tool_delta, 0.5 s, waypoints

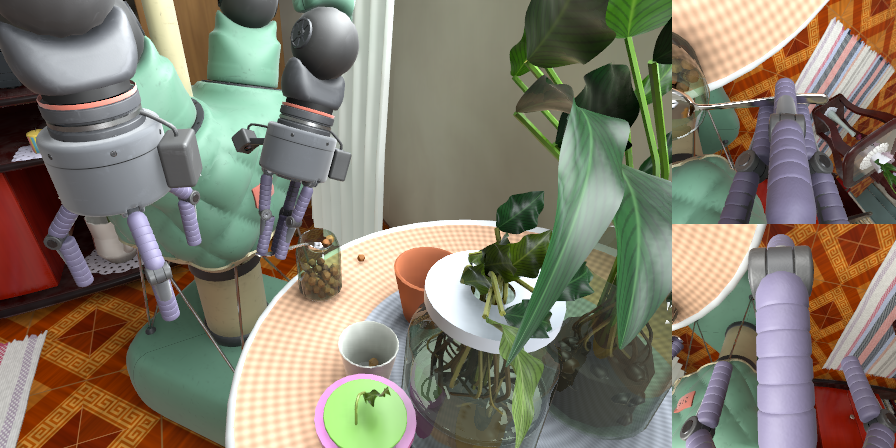R -174 259 308, 0 100 0, -43 0 -90, 102. L -87 328 449, -29 89 -35, -14 -40 -90, 14. Camera 451, -2 55 83, 100 3 0

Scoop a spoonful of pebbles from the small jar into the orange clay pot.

R500500500500500500501 L496499481478484505486
